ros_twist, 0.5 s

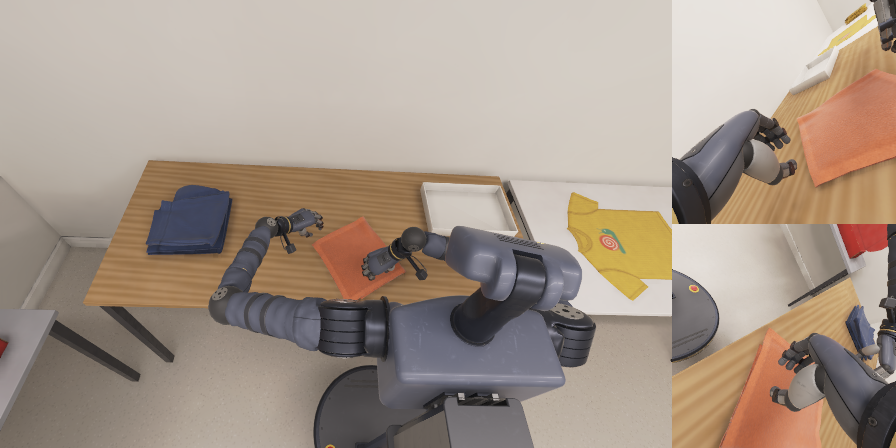R 392 69 118, 25 -13 -96, -34 92 -21, 36, tips 15 21 124, 21 72 126, 4 72 125, -12 73 121, -28 75 109. L 562 298 114, 25 -34 -91, -53 73 -42, 26, tips 15 -26 124, 21 -67 125, 4 -67 125, -12 -68 121, -27 -70 109. Base. Camera -177 284 1152, 60 -5 -80, 1 -100 7

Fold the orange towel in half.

right_twist: {linear: {x: 0.088, y: -0.112, z: 0.008}, angular: {x: 0.12, y: 0.28, z: 0.21}}
right_gripper: {position: 0.036}
right_thumb: {thumb_x: 0.000, thumb_y: 0.000, thumb_z: 0.000}
right_index: {index_x: 0.000, index_y: 0.000, index_z: 0.000}
right_middle: {middle_x: 0.000, middle_y: 0.000, middle_z: 0.000}
right_ring: {ring_x: 0.000, ring_y: 0.000, ring_z: 0.000}
right_little: {little_x: 0.000, little_y: 0.000, little_z: 0.000}
left_twist: {linear: {x: 0.000, y: 0.000, z: 0.000}, angular: {x: 0.00, y: 0.00, z: 0.00}}
left_gripper: {position: 0.026}
left_thumb: {thumb_x: 0.000, thumb_y: 0.000, thumb_z: 0.000}
left_index: {index_x: 0.000, index_y: 0.000, index_z: 0.000}
left_middle: {middle_x: 0.000, middle_y: 0.000, middle_z: 0.000}
left_ring: {ring_x: 0.000, ring_y: 0.000, ring_z: 0.000}
left_little: {little_x: 0.000, little_y: 0.000, little_z: 0.000}
cmd_vel: {linear: {x: 0.000, y: 0.000}, angular: {z: 0.000}}
